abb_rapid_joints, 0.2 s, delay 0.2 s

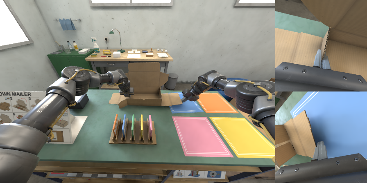R joints 93 24 -119 43 -53 41 -56, 709 -289 31, 11 41 -90, -2 -91 -42, 0. L joints 94 11 -117 62 -50 -5 -34, 747 149 26, 47 -5 -88, 2 -100 7, 2. Torso joints 712. Base. Head 6 38. Camera 134 9 561, 78 8 -62, 10 -99 0
T_ROB_R: MoveAbsJ [92.8,23.9,-118.9,42.6,-52.8,41.0,-55.8], vmax, fine, tool0;
T_ROB_R: g_MoveTo 0.0;
T_ROB_L: MoveAbsJ [94.2,11.2,-116.5,61.6,-50.0,-5.2,-33.7], vmax, fine, tool0;
T_ROB_L: g_MoveTo 2.1;
Set_torso [712.5];
Set_base [0.0,0.0,0.0];
Set_head [6.0,38.1];

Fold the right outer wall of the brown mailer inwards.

T_ROB_R: MoveAbsJ [97.3,26.7,-113.1,51.5,-54.8,33.6,-51.6], vmax, fine, tool0;
T_ROB_R: g_MoveTo 43.2;
T_ROB_L: MoveAbsJ [93.5,4.1,-119.5,48.3,-55.4,5.4,-38.9], vmax, fine, tool0;
T_ROB_L: g_MoveTo 0.0;
Set_base [0.1,0.0,0.0];
